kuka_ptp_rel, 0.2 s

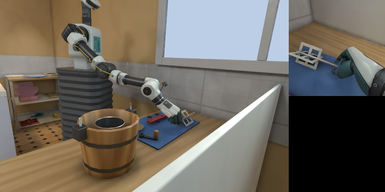R joints 46 7 39 14 -42 24, 698 -276 48, 19 38 -91, 90 -44 0, 10, tips 15 29 125, 15 64 125, 6 44 75, -10 40 66, -22 39 60. Torso joints 421. Base. Camera 746 -1074 366, -26 94 -23, 96 28 4

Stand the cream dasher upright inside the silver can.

PTP_REL {A1 0.53, A2 0.00, A3 -1.44, A4 0.25, A5 0.88, A6 -0.40}
GRIP(9.9)
